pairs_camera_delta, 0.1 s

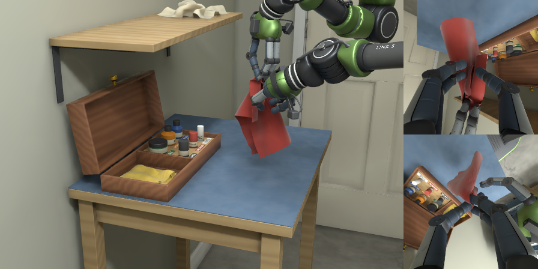R 147 -153 1274, -8 96 27, 60 27 -76, 0, tips 0 -7 145, 12 4 148, -12 6 147. L 165 -72 1265, -19 35 92, -97 9 -24, 15, tips 0 17 145, 12 -15 146, -12 -16 147. Base. Camera 559, 0 -94 -33

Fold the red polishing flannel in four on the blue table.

R: thumb thumb_x=+0 thumb_y=+14 thumb_z=-7 index index_x=+0 index_y=-15 index_z=-7 middle middle_x=+0 middle_y=-12 middle_z=-6 | L: position x=-5 y=-4 z=+12 rotation rx=+0.0 ry=+0.0 rz=-0.1 grip=+1 thumb thumb_x=+0 thumb_y=+0 thumb_z=+0 index index_x=+0 index_y=+0 index_z=+0 middle middle_x=+0 middle_y=+0 middle_z=+0
